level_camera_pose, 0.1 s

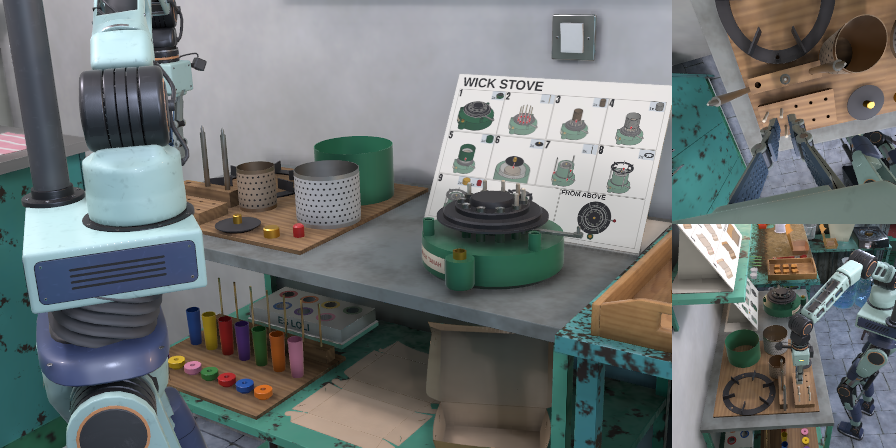R -356 413 1787, 0 100 0, 82 0 -57, 17. Base. Camera 1408, -2 31 95, 100 5 0
R411603697500600500582500443017 B500500500

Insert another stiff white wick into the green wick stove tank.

R410603697500600500582500443016
